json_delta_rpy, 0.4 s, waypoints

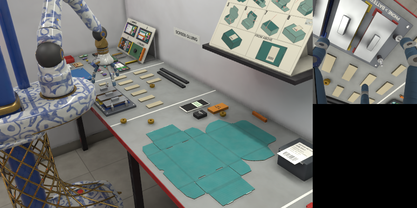R 362 207 90, 1 -6 -100, -2 100 -6, 142, tips 0 -82 146, 70 41 147, -71 41 146. Base. Camera -168 -1414 808, 39 79 -47, 87 -48 -7

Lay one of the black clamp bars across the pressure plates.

{"arm": {"position": {"x": -0.3, "y": 0.0, "z": 0.1}, "thumb": {"thumb_x": 0.0, "thumb_y": -0.5, "thumb_z": -0.6}, "index": {"index_x": 0.2, "index_y": 0.6, "index_z": -0.7}, "middle": {"middle_x": -0.5, "middle_y": 0.4, "middle_z": -0.3}}, "base": {"forward": 6.8, "left": 3.4, "turn_left": 0.0}}
